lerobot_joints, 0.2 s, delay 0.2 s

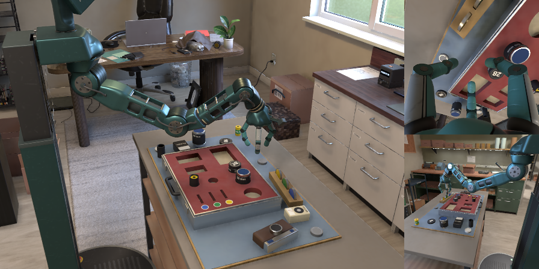R joints 24 57 70 18 -91 157, 640 -210 149, 0 0 -100, -100 -9 0, 60, tips 0 -38 152, 33 19 152, -33 19 152. Torso joints 573. Base. Camera 15 -1437 885, 28 85 -45, 95 -32 -1
{"j1.pos": 23.8, "j2.pos": 57.0, "j3.pos": 69.8, "j4.pos": 18.3, "j5.pos": -90.7, "j6.pos": 157.2, "grip.pos": 40, "thumb_x.pos": 0.0, "thumb_y.pos": -38.2, "thumb_z.pos": 151.9, "index_x.pos": 33.2, "index_y.pos": 19.2, "index_z.pos": 152.2, "middle_x.pos": -32.7, "middle_y.pos": 18.9, "middle_z.pos": 151.8, "t1.pos": 573.4, "forward.pos": 0.0, "left.pos": 0.0, "turn_left.pos": 0.0}

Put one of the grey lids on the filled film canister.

{"j1.pos": 15.7, "j2.pos": 61.5, "j3.pos": 54.8, "j4.pos": 15.1, "j5.pos": -79.0, "j6.pos": 158.9, "grip.pos": 40, "thumb_x.pos": 0.0, "thumb_y.pos": -37.9, "thumb_z.pos": 151.8, "index_x.pos": 33.4, "index_y.pos": 19.1, "index_z.pos": 152.2, "middle_x.pos": -32.9, "middle_y.pos": 18.9, "middle_z.pos": 151.8, "t1.pos": 573.3, "forward.pos": 0.0, "left.pos": 0.0, "turn_left.pos": 0.0}
